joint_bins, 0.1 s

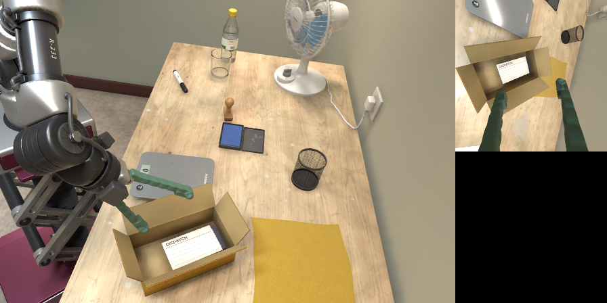R joints 81 32 -25 94 -124 -65 153, 113 -580 227, 55 -19 -81, 79 -18 58, 96. Torso joints 234. Camera -91 -944 814, 49 51 -71, 78 -62 9

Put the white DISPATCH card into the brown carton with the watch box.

done
